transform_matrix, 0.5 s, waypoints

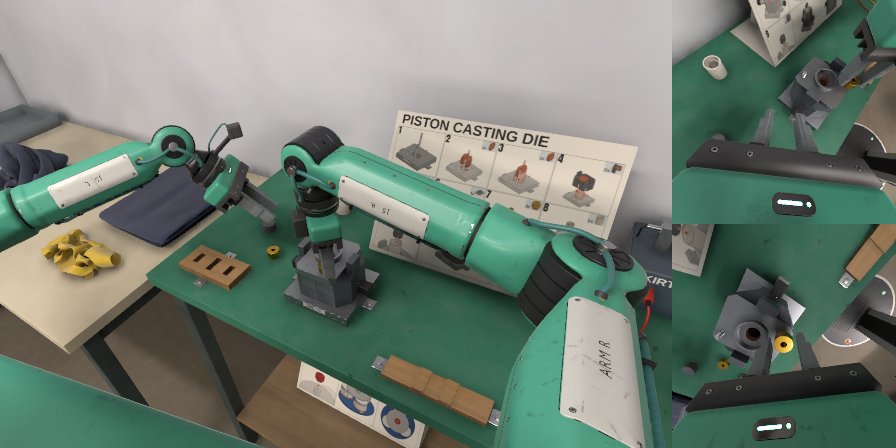R 574 35 123, -1 0 -100, -85 -52 0, 35. L 659 186 150, 23 -64 -73, -94 -34 0, 30. Base. Camera 89 -202 622, 73 32 -61, 34 -94 -9
right matrix: 0.520 -0.854 -0.007 0.574 -0.854 -0.520 0.004 0.035 -0.007 0.004 -1.000 0.123; gripper: 0.035
left matrix: 0.248 -0.941 0.230 0.659 -0.689 -0.339 -0.641 0.186 0.681 0.001 -0.732 0.150; gripper: 0.030
base: 0.000 0.000 0.000

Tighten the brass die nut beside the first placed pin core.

right matrix: 0.997 0.076 -0.005 0.574 0.076 -0.997 0.000 0.036 -0.005 0.000 -1.000 0.123
left matrix: 0.248 -0.941 0.230 0.659 -0.690 -0.339 -0.640 0.186 0.680 0.000 -0.733 0.150
